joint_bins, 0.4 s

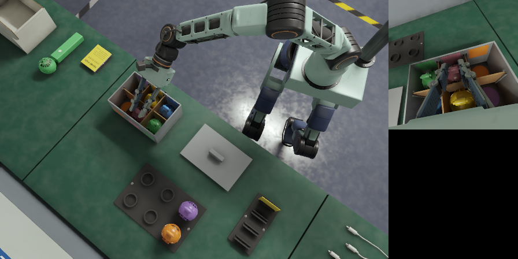R joints 51 42 -29 92 -92 -53 -112, 409 -575 91, 73 -24 -64, -31 -95 0, 27. Torso joints 238. Base. Camera 724 -253 1083, -30 -11 -95, -34 94 0

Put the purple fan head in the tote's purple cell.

128 127 127 128 127 128 129 78 128 128 128 128
